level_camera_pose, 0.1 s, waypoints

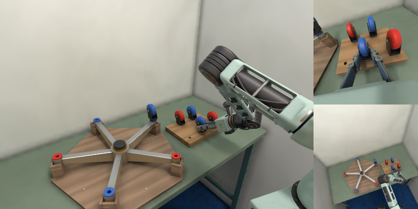R 252 585 899, -50 57 65, 79 0 61, 33. Base. Camera 647, 1 46 89, 100 -1 0
R563646475450557565579500561033 B500500500

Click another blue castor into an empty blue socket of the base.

R563633475450557565580500560000
